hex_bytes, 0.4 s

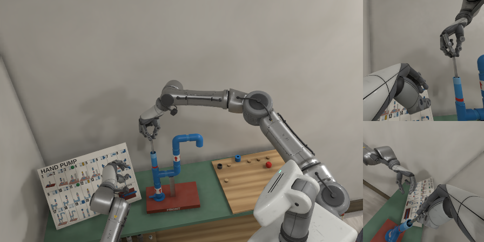R -180 885 1125, 0 100 0, -100 0 -10, 0, tips 17 42 135, 26 56 136, 7 60 136, -11 45 64. L -298 997 1032, 35 65 68, 37 57 -74, 22, tips 15 -32 134, 25 -70 136, 6 -69 135, -11 -44 71. Base. Camera 1300, -3 58 81, 100 6 0

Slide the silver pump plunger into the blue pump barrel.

7FC7FF9D6800800800FFF800800800800800800800800800800800800800800800800800800CAA800800800800800800800800800800800800800800800
